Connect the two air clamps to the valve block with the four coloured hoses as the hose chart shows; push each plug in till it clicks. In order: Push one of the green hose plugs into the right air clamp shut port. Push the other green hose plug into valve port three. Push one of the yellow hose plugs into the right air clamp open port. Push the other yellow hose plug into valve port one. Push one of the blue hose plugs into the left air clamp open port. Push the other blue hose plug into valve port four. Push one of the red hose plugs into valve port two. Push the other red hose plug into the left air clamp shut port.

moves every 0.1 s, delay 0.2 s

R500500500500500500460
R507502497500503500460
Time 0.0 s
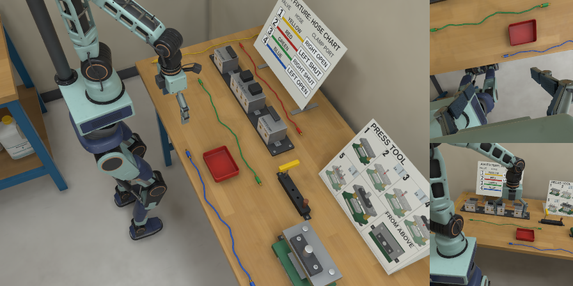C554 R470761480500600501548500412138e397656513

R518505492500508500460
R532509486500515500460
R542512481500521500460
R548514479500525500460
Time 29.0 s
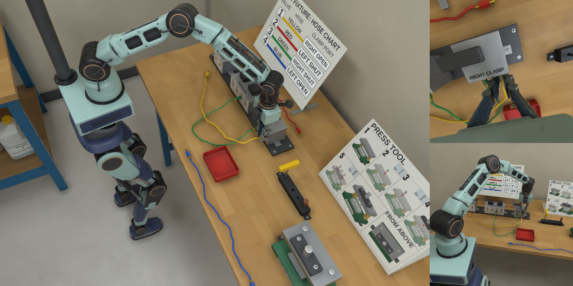C554 R550810489500600501539501408013e478702519

hold
R498499499500500501517
R500499500
hold
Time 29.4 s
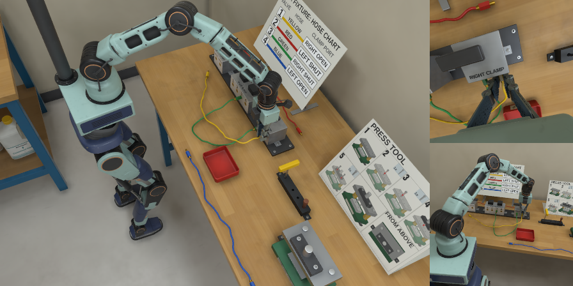C554 R550810488501600501539500408013e477700519

hold
hold
hold
hold
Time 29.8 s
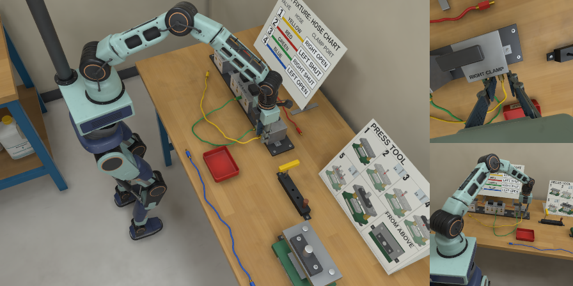C554 R550810488501600501539501408030e477701519

hold
R497489499
R493478500500499500500
R485473512500496500500
R478476527500493501500e479472520
R476484538499490500500e478474524
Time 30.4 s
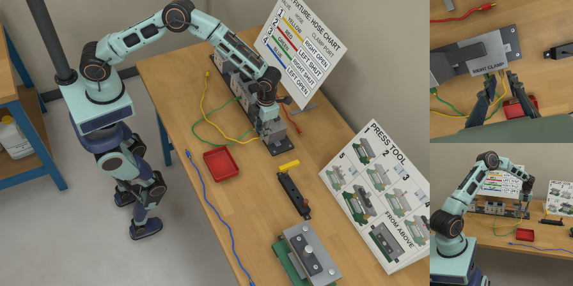C554 R547804489501600501541500409030e475697520

R476494543499487500500e478478522
R475500546500485501500e479481519
R476500545500484501500e481484517
R476500546500483501500
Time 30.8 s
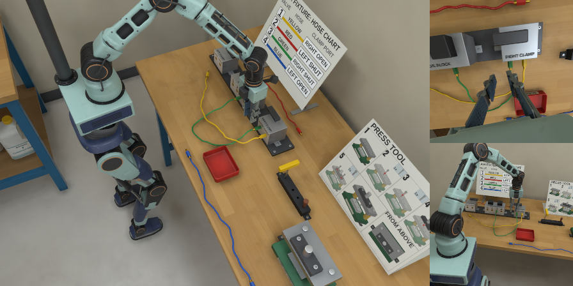C554 R538798504501600500553499415030e465685529

R476500546500483501500
R477500546500483501500
R476500546500483501500
R476500546500483501500
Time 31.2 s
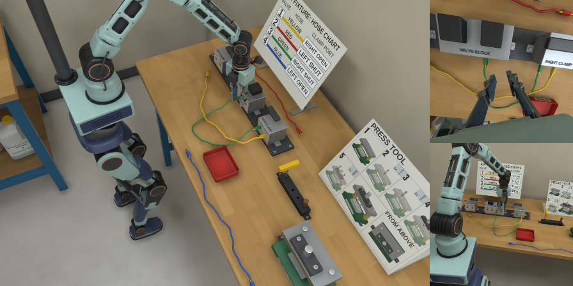C554 R527798524501600500573499431030e456678536

R477500545500483501500
R477500545500483501500
R476500546501484501500
R476500546501485500500e485495514
